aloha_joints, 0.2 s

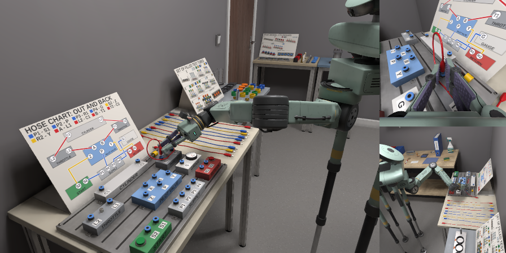R joints -39 105 104 116 -35 -92 68, 843 -27 91, 80 41 -43, 45 -89 -1, 11. Torso joints 608. Base. Camera 743 890 579, 0 -92 -40, -100 1 -3
[-0.672, 1.833, 1.821, 2.031, -0.616, -1.605, 1.186, 0.09, 0.608, 0.000, 0.000, 0.000]

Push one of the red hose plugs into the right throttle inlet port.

[-0.673, 1.817, 1.830, 2.023, -0.611, -1.592, 1.183, 0.00, 0.608, 0.000, 0.000, 0.000]
